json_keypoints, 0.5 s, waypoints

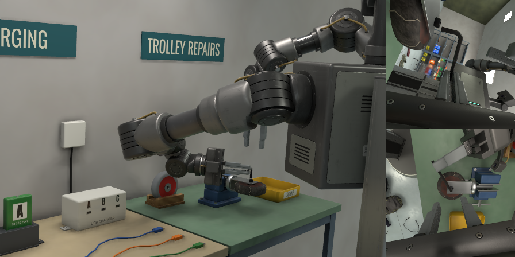R 488 106 1071, 0 0 -100, 71 71 0, 40. L 430 151 1003, -49 -87 0, 12 -7 99, 6. Base. Camera -1016 755 1352, 95 -28 -15, -28 -96 6
{"right": {"points": [488.0, 105.7, 1191.5, 467.3, 84.5, 1071.5, 509.5, 126.7, 1071.5]}, "left": {"points": [488.6, 256.0, 1003.3, 431.6, 150.4, 1015.7, 428.6, 152.1, 990.2]}, "base": [0.0, 0.0, 0.000]}

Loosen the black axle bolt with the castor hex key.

{"right": {"points": [488.2, 105.9, 1191.3, 467.4, 84.7, 1071.3, 509.7, 126.9, 1071.4]}, "left": {"points": [492.9, 253.3, 998.0, 435.7, 147.9, 1008.9, 433.2, 149.1, 988.9]}}
